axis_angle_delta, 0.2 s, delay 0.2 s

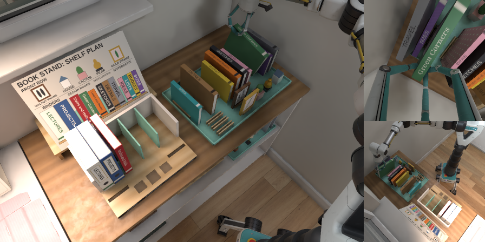R 447 -794 182, 14 -8 -99, 49 87 0, 16, tips 0 -26 199, 5 7 196, -5 7 195. Base. Camera 350 214 1007, 18 -49 -85, -94 -34 0

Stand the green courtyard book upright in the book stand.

position: -0.2 0.1 9.0; rotation: -0.54 -0.84 0.00 6.0; gripper: 2.7; thumb: 0.0 4.1 -1.6; index: -0.9 -3.0 -1.1; middle: 0.6 -2.9 -0.9
base: 0.0 0.0 0.0
